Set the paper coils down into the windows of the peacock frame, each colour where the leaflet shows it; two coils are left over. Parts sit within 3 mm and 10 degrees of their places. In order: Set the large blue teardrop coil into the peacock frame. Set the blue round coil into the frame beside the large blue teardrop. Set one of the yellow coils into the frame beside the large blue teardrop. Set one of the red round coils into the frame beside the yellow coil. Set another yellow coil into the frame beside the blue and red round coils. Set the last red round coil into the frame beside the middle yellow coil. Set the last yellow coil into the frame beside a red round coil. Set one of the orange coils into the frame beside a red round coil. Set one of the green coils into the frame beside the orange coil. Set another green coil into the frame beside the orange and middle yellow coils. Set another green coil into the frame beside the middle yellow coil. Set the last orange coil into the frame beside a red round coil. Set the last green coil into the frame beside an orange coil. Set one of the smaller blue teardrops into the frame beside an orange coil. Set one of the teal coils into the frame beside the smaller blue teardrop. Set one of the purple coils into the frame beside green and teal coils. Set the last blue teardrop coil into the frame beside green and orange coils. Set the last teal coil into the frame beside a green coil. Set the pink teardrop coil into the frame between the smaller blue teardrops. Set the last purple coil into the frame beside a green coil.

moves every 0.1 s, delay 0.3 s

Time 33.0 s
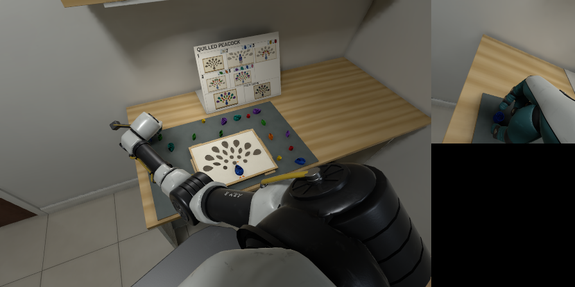C552 R431668385483599498489500599010t515529625i515565626m506543574r490540566l479539559e490614297 E460552

Rt500503499i500495498
Rt500505498i500495497m500500497r500500498l500500498
Rr500500497
R500495499i501496499m500500497l501500497
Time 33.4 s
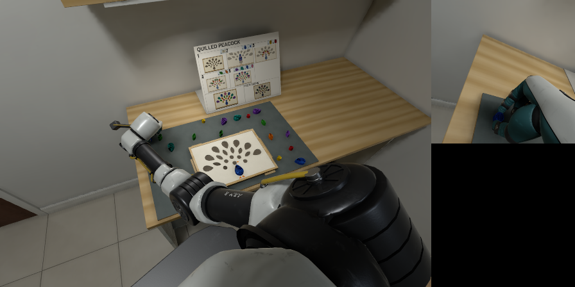C552 R431668385483599499489500599004t515532625i516560627m506543574r490540566l479539559e490614297 E460552

R500487499t501504499m500500497r500500497
R503479498500498500500
R510475496500494500500t501504499m500500497r500501498l500501498
R524479492500487500500
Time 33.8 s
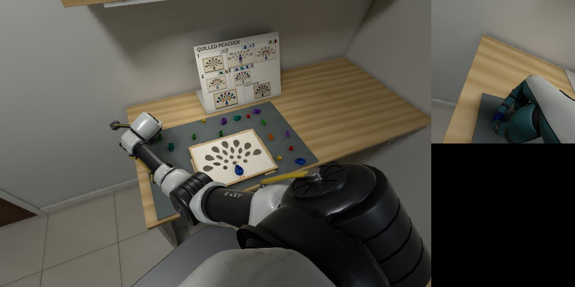C552 R431668385483599498489500599004t515532624i516560626m506544571r490540563l479539557e490614297 E460552

R539485487500478500500
R553490483500469500500
R561491481500464500500
R566492479500460500500
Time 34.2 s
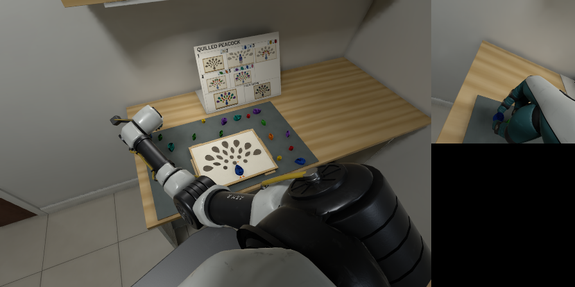C552 R437660383483599497478500598004t515532624i516559626m507544568r490541561l479540555e498620294 E460552

R566493478499460500500
R567495478499459500500
R567496478499459500500
R567497478499460500500
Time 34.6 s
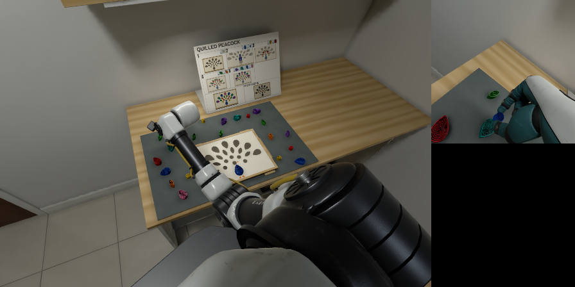C552 R460657376487599490435499576004t515532624i516559626m507544568r490541561l479540555e527627297 E460552

R566498478498461500500
R567499478498460500500
R565500479499462500500
R559501482499465500500
